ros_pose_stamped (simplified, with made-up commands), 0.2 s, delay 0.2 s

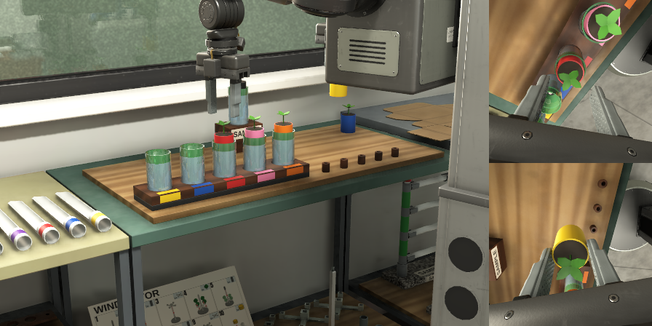R 399 -250 230, 0 0 -100, -100 -8 0, 42. L 456 96 192, 0 0 -100, -100 -9 0, 52. Base. Camera -591 1164 518, 65 -70 -29, -74 -68 -1
right_pose: {position: {x: 0.3991, y: -0.2497, z: 0.2296}, orientation: {x: -0.735, y: 0.678, z: 0.001, w: 0.002}}
right_gripper: {position: 0.0418}
left_pose: {position: {x: 0.4565, y: 0.0955, z: 0.1921}, orientation: {x: -0.738, y: 0.675, z: -0.001, w: 0.000}}
left_gripper: {position: 0.0520}
base: {forward: 0.0000, left: 0.0000, turn_left: 0.000}

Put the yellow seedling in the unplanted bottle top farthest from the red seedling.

right_pose: {position: {x: 0.4002, y: -0.2499, z: 0.2336}, orientation: {x: -0.738, y: 0.675, z: -0.002, w: 0.000}}
right_gripper: {position: 0.0396}
left_pose: {position: {x: 0.4571, y: 0.0946, z: 0.1930}, orientation: {x: -0.738, y: 0.675, z: 0.000, w: 0.000}}
